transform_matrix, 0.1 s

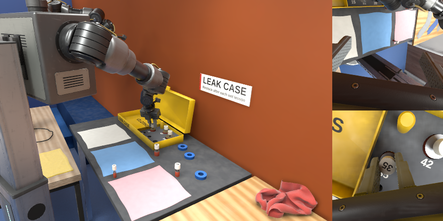R 622 -3 861, 33 9 -94, 27 -96 0, 24. L 536 177 1256, -16 -63 -76, -47 -63 62, 110. Base. Camera -350 -877 1427, 74 59 -34, 63 -78 1
right matrix: 0.906 0.266 0.330 0.622 0.250 -0.964 0.089 -0.003 0.342 0.002 -0.940 0.861; gripper: 0.024
left matrix: 0.870 -0.466 -0.162 0.536 -0.456 -0.633 -0.626 0.177 0.189 0.618 -0.763 1.256; gripper: 0.110
base: 0.000 0.000 0.000

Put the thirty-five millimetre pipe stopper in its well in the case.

right matrix: 0.905 0.267 0.332 0.623 0.251 -0.964 0.091 -0.003 0.344 0.002 -0.939 0.858; gripper: 0.018
left matrix: 0.869 -0.467 -0.162 0.536 -0.456 -0.633 -0.625 0.177 0.189 0.618 -0.763 1.256
